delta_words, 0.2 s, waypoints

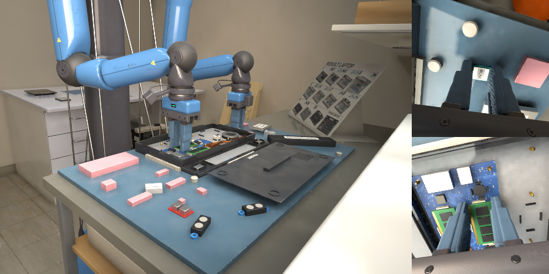R -57 240 695, 0 100 0, -76 0 65, 29. L 128 252 975, 0 100 0, 57 0 82, 24. Base. Camera 277, 2 30 95, 100 -5 0

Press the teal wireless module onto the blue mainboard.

R right 0 tipaway 0 open 15 L down 1 tipaway 0 close 24 B500500500
